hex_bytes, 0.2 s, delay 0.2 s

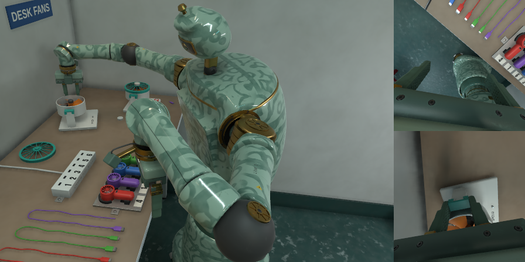R -542 609 1267, 0 100 0, 97 0 24, 38. L -79 502 529, 0 100 0, -35 0 94, 110. Base. Camera 707, 3 51 86, 100 -7 0

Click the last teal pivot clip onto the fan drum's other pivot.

8098008007FC7EE80287C800800800800800800000800800800
